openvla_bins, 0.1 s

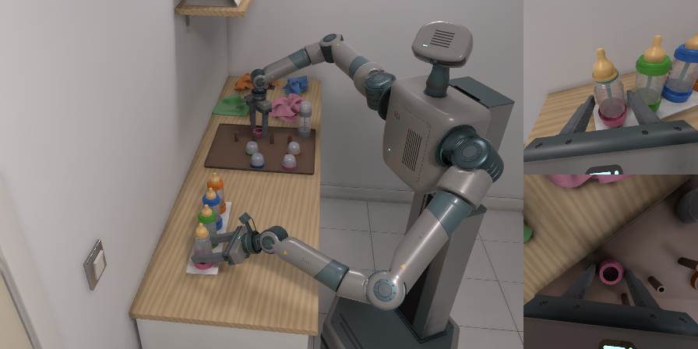R -14 -201 2215, -1 82 57, 63 45 -63, 72. L -190 238 1506, -87 19 45, 29 -54 79, 76. Base. Camera 1111, 1 -82 -57

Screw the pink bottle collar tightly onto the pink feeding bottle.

128 128 128 128 128 128 110 128 128 128 128 128 128 151 128 128 128
